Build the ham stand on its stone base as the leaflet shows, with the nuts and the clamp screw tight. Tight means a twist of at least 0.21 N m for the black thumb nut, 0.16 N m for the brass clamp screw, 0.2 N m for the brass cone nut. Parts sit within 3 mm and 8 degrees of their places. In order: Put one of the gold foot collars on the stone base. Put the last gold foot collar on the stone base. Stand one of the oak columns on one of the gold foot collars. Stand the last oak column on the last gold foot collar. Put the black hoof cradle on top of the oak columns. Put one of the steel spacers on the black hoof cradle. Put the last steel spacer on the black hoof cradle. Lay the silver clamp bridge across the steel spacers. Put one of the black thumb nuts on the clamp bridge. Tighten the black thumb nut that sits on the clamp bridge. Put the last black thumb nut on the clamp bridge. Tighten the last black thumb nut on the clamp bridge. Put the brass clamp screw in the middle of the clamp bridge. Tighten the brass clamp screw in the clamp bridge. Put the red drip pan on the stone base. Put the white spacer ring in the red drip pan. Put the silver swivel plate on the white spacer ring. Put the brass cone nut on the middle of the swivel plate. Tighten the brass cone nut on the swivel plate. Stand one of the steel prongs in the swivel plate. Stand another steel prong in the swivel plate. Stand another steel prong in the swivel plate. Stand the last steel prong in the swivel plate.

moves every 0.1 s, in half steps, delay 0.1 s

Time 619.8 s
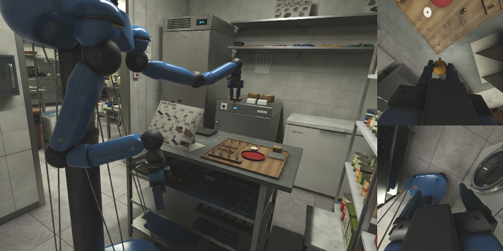C515 R474618424515599499504499400094e388577427 L577550614506600502402506483035e508517576

B466515500
B470513500
B475511500
B480509500
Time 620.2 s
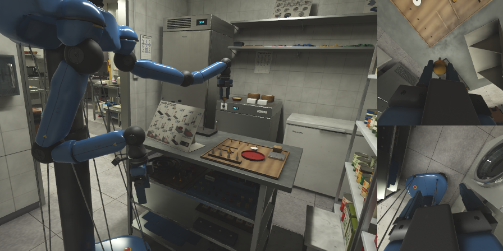C515 R459618431515599499504499400094e372577434 L562550622506600502402506483035e493517583

B486506499
B491504500
hold
B496502500
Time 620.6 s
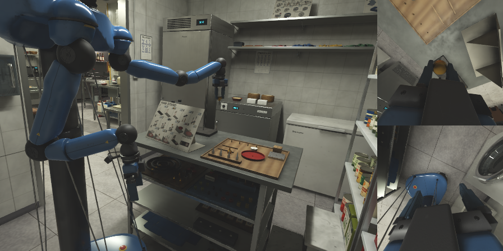C515 R452618435515599499504499400094e366577437 L555550625506600502402506483035e486517587

B490506500
B481511500
B473515500
B466519500
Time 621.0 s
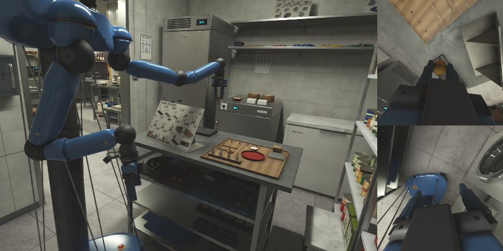C515 R449619437514599500504499400094e361578440 L553551626505600502402505483035e482517589

B461522500
B458524499
B456525499
B456525500
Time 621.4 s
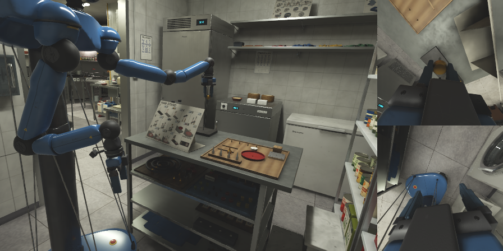C515 R431618447515599499504499400094e345577450 L535550637506600502402506483035e466517599

B456525500
B459524500
B463521500
B468518500
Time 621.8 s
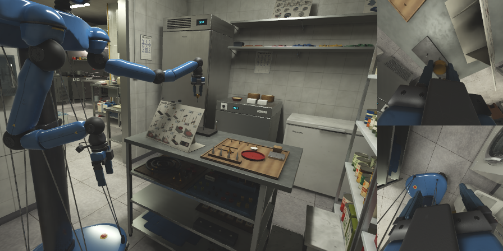C515 R413619459515599499504499400094e326577462 L516550649506600502402506483035e447517611

B474514500
B483510500
B491505500
B497503500
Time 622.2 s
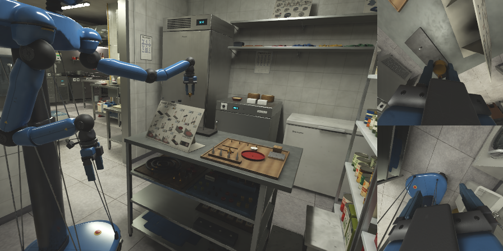C515 R401618466515599499504499400094e315577469 L504550656506600502402506483035e436517618

B498506500
B495512499
B491519499
B489525500
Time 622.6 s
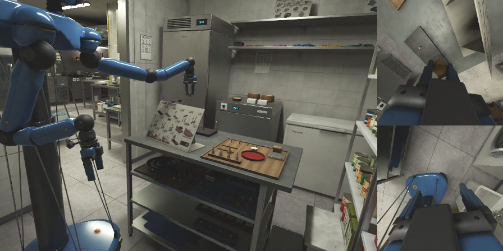C515 R401619468514599500504499400094e313577472 L505550657505600502402506484035e434517621

B486530501
B484534500
B483537499
B483540499
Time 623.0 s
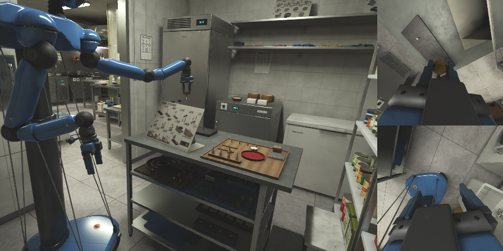C515 R394618482515599500504499400094e308577485 L498550672506600502402506483035e428517634

B482542500
B481542500
B481542500
B482540500
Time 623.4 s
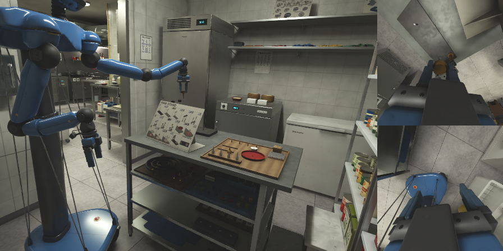C515 R387619500515599500504499400094e300577503 L492550689505600502402506484035e421517652

B483538500
B484535499
B486531499
B489525500
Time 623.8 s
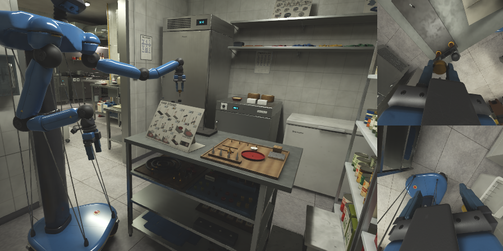C515 R380618517515599499504499400094e293577521 L484550707506600502402506484035e415517669

B492519500
B494514500
B496507500
hold
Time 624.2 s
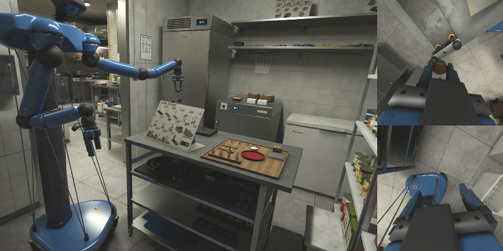C515 R376618527515599499503499400094e290577530 L481550716506600502402506484035e411517678

hold
hold
hold
hold
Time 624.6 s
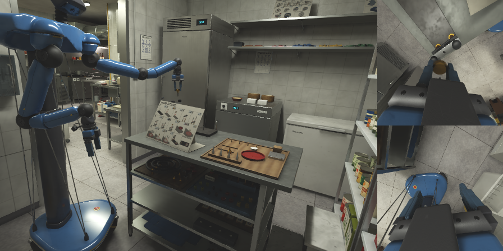C515 R376619526515599500503499400094e289577530 L481550716506600502402506484035e411517679

hold
hold
hold
hold
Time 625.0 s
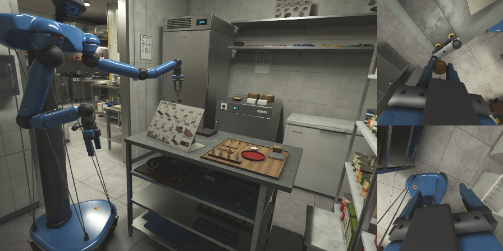C515 R376618527515599499504499400094e289577530 L480550717506600502402506484035e411517679

hold
hold
hold
hold
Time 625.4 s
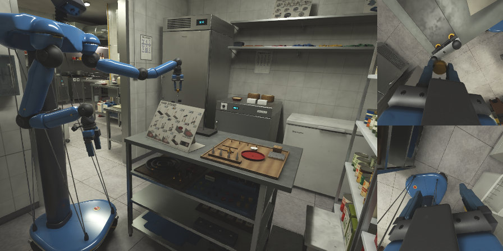C515 R376619527515599499504499400094e289577530 L480550716506600502402506484035e411517679

hold
L496514492498502504500
L494530484498504508500
L494538484498504506500
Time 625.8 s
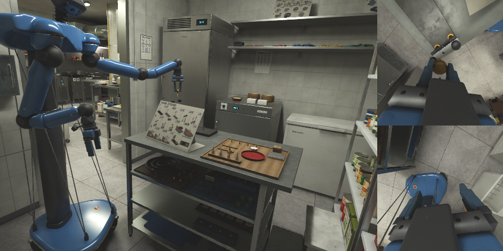C515 R376619527515599499504499400094e289577530 L480552715503600501401504485035e411517679

L494534488498502504500
L496524494498502504500
L498516496
L498506498
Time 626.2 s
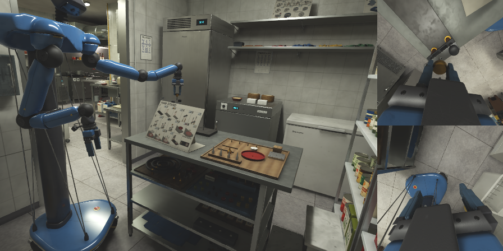C515 R376619527515599499504499400094e289577530 L479559713500600500401500487035e411520677

hold
hold
hold
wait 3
L496502510
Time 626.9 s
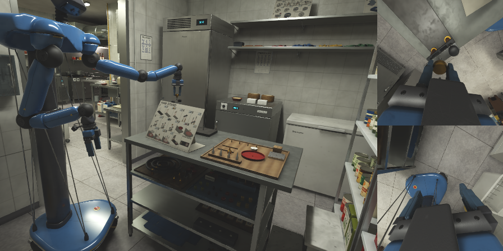C515 R376619527515599499504499400094e289577530 L479560713500600500401500487035e410521677

L492508516
L494508512
L498508504
L500506500
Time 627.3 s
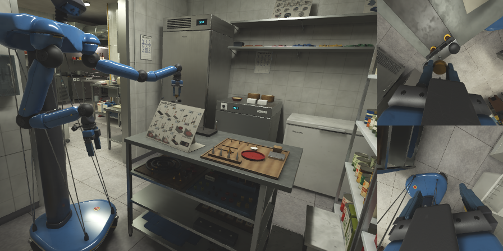C515 R376619527515599499504499400094e289577530 L478562715500600499401500487035e410521678

L500506500
L500506498
L498508498
hold
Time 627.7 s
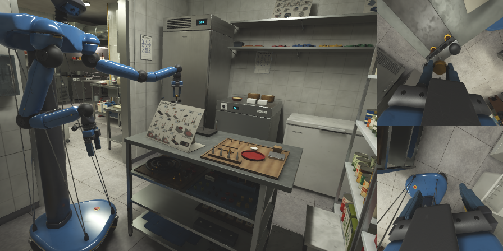C515 R376619527515599499503499400094e289577530 L478564715500600500401500487035e410521678

hold
hold
L500498500
hold
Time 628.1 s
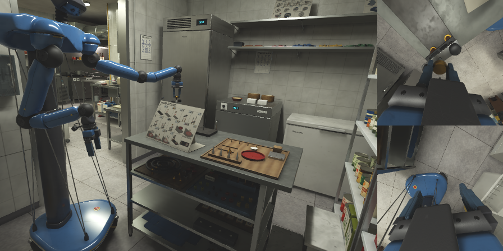C515 R376619527515599499504499400094e289577530 L478564715500600500401500487035e409522678

hold
L498512500
L498526500
L500528500
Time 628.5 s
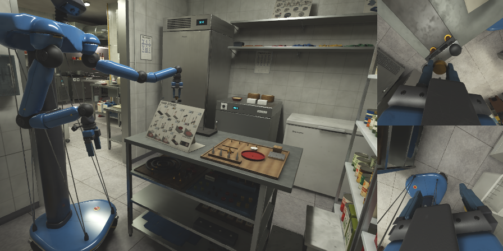C515 R376619527515599499503499400094e289577530 L478566715500600499401500487035e409522678

L500520500
L498508500
hold
hold
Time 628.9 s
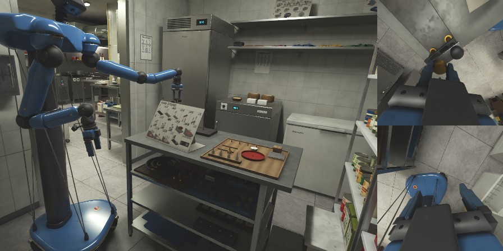C515 R376619527515599499503499400094e289577530 L478570715500600500401500487035e409524678

L498502502500536500500
L498502502500572500500
L498502502500586498500
L498502502500588498500
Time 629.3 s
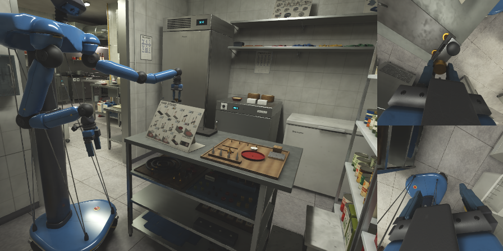C515 R376619527515599500503499400094e289577530 L478570715500600500402500521035e409523678

L498502502500588500500
L498502502500582500500
L498500502500552498500
hold
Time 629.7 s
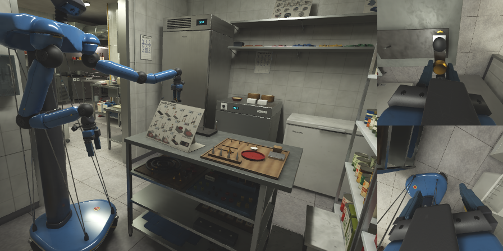C515 R376619527515599500504499400094e289577530 L478570715500600500432500573035e409524678

hold
hold
L498502502500500500510
L498502502500500500507
hold
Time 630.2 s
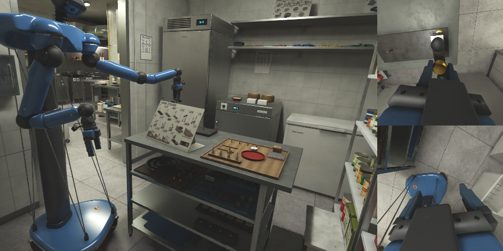C515 R376619527515599500503499400094e289577530 L478570715500600500435500576035e409524678

hold
L502498500500474500500
L502498498500430500500
L500498498500400500500
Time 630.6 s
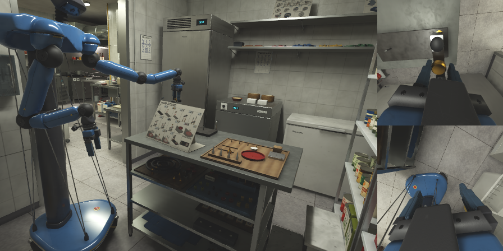C515 R376619527515599499504499400094e289577530 L478570716500600500429500570042e409524678

L498498498500392500500
L500500500500390500500
L500500500500392500500
L500498500498392500500
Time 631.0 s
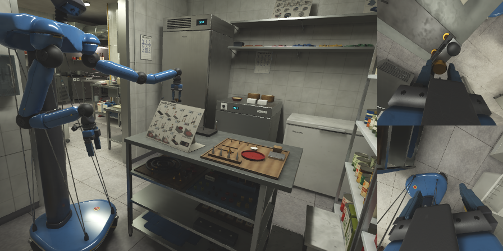C515 R376619527515599499504499400094e289577530 L478570715500600500400500498042e409524678

L500498500498390500500
L500500500500390500500
L500500500500390500500
L498500500500392502500
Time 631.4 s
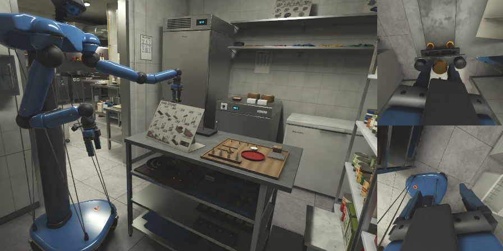C515 R376619527515599499504499400094e289577530 L478570715500600500434500425042e409524678

L498498500500392502500
L500498500500390500500
L500498500500390500500
L500500500500390500500
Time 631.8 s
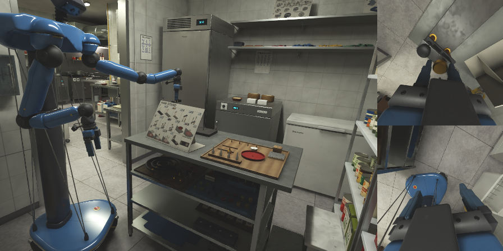C515 R376619527515599499504499400094e289577530 L478570715500600500511500401042e409524678

L500500500500390500500
L500500500498392500500
L500498500498392500500
L500498500500390500500
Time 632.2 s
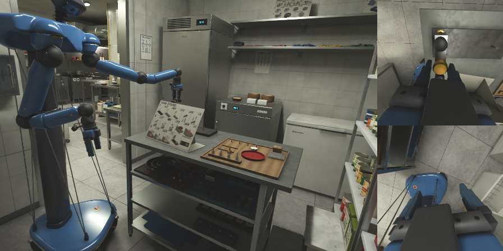C515 R376619527515599499504499400094e289577530 L478570715500600499581500441042e409524678

L498498500500390500500
L498500498500390500500
L500500500500392500500
L500500500500390500500
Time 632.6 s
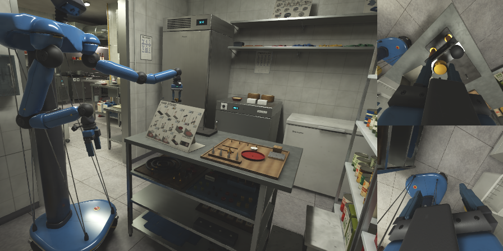C515 R376619527515599499504499400094e289577530 L478570715500600500598500521042e409524678

L500498500500390500500
L500498500500392500500
L500500500500390500500
L500500500498390500500
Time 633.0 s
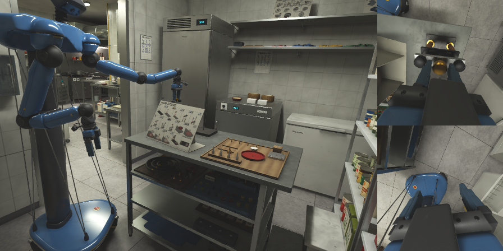C515 R376619527515599499504499400094e289577530 L478570715500600500550500586042e409524678

L500500500498390500500
L500498500500416500500
L500498500500460500500
hold
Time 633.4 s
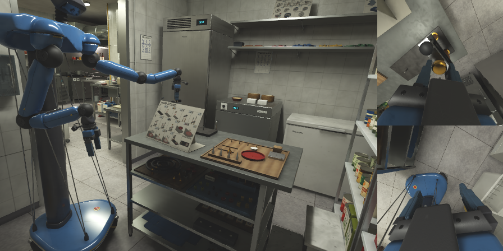C515 R376619527515599499504499400094e289577530 L478570715500600499476501597042e409524678

hold
L498500500500502500460
L498500500500502500460
L500500500500500500460
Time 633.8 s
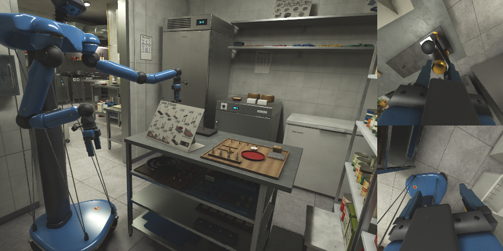C515 R376619527515599499504499400094e289577530 L478570715500600499472501596042e409524678

hold
L500498502502500500464
hold
L500498500500508500500
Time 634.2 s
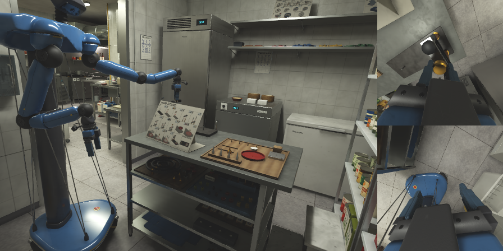C515 R376619527515599499503499400094e289577530 L478570715500600499472501596035e409524678

L500498502502546500500
L500498502502588500500
L500498500502606500500
L500498500502608500500
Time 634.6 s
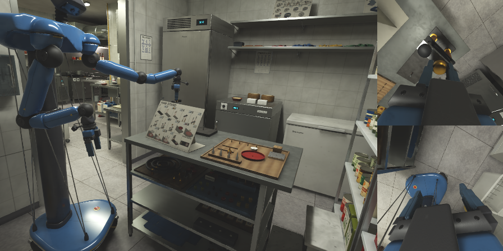C515 R376619527515599499503499400094e289577530 L478570715500600499507501600035e409524678

L500498500502610498500
L500498500502610498500
L500498500502608498500
L498498500500610498500
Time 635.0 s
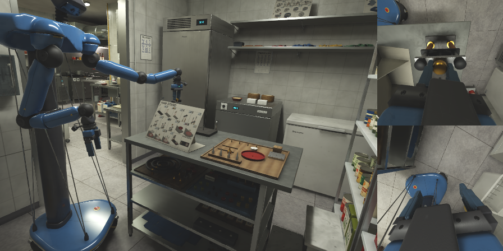C515 R376619527515599499504499400094e289577530 L478570715500600499578501562035e409524678

L498498500500610498500
L498498500500610498500
L498498498500610498500
L498498498500610498500
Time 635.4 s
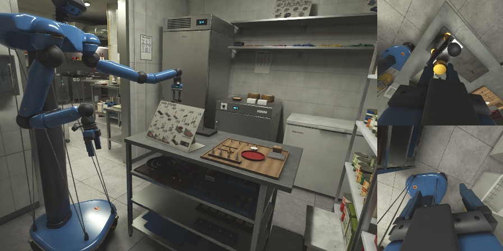C515 R376619527515599499503499400094e289577530 L478570715499600499599500484035e409523678

L498498498500610498500
L498498500500610498500
L496498500500610498500
L496498500498610498500
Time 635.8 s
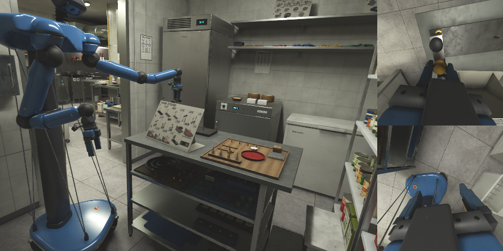C515 R376619527515599499503499400094e289577530 L478570715500600500554500416035e409524678

L496498500498608500500
L496500500500608500500
L496500500500610500500
L496500500500610500500
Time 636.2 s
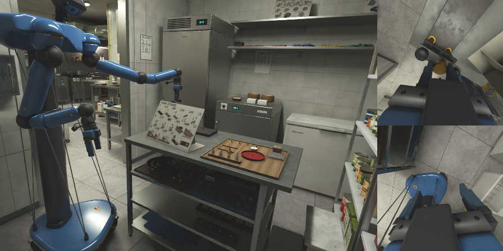C515 R376619527515599499503499400094e289577530 L478570715500600500474500403035e409524678

L496500502500610500500
L496500502500608500500
L496500502500608500500
L498500502500610500500
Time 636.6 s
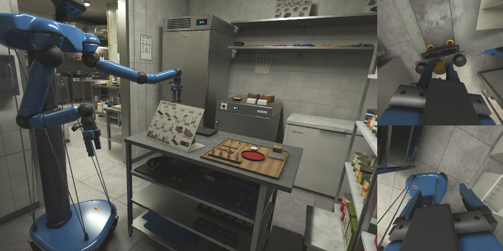C515 R376619527515599500503499400094e289577530 L478570715500600500411500455035e409524678

L498500502500610500500
L498500502500610500500
L498500502500610500500
L498500502500602500500
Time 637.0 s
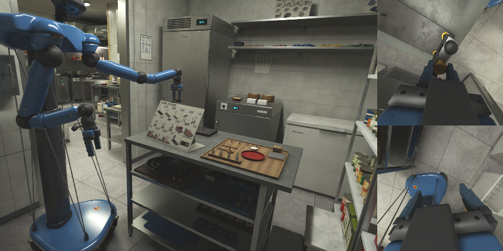C515 R376619527515599500504499400094e289577530 L478570715500600499407500536035e409524678

L498500502500562498500
L498500502500522498500
hold
hold
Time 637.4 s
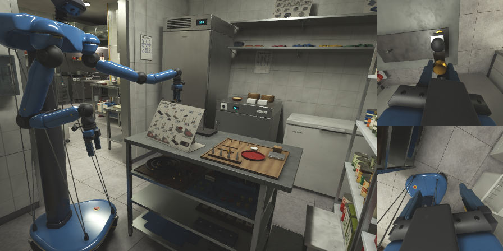C515 R376619527515599499504499400094e289577530 L478570715500600500435500576035e409524678

L500498502500498500510
L500498502500498500507
hold
hold
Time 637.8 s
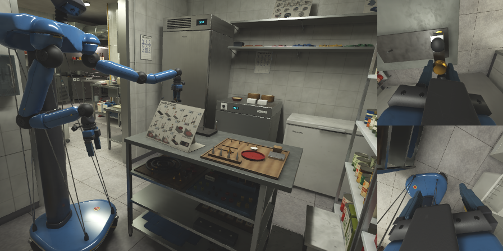C515 R376619527515599500504499400094e289577530 L478570715500600500435500576042e409524678

L500500500500492500500
L500500498500454500500
L500500498500412500500
L500500498500394500500
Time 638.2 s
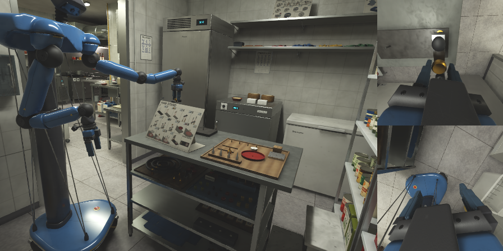C515 R376619527515599499504499400094e289577530 L478570715500600500424500565042e409524678

L500500500500392500500
L498500500500392500500
L498498500500390500500
L500500500498390500500
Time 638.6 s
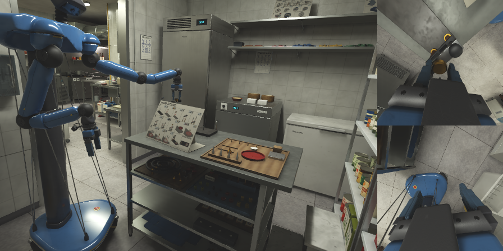C515 R376619527515599499504499400094e289577530 L478570715500600500401500489042e409525678

L500500500498390500500
L500500500500390502500
L500498500500392502500
L500498500500392500500
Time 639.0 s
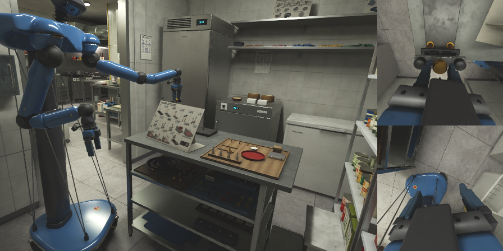C515 R376619527515599499504499400094e289577530 L478570715500600500442500418042e409524678

L498498500500390500500
L498500500500390500500
L500500500500390500500
L500500500498392500500
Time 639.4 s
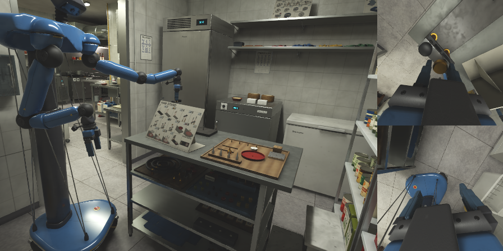C515 R376619527515599499504499400094e289577530 L478570715500600500522500402042e409524678

L500498500498392500500
L500498500500390500500
L500500498500390500500
L500500498500392500500
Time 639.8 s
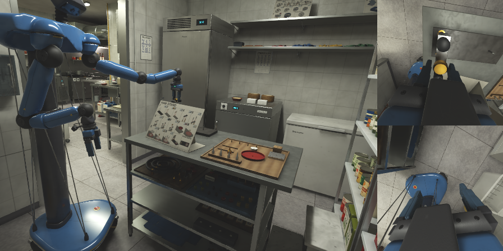C515 R376619527515599499504499400094e289577530 L478570715500600499587500451042e409524678

L500500500500392500500
L500498500500390500500
L498500500500390500500
L500500500500390500500
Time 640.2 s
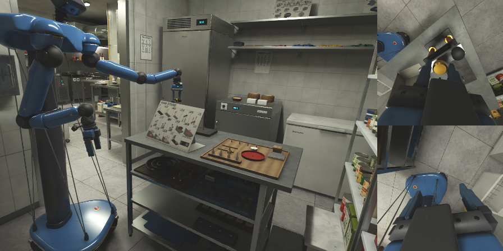C515 R376619527515599499504499400094e289577530 L478570715500600500595500531042e409524678

L500500500498392500500
L500498500498392500500
L498498500500390500500
L500498500500390500500
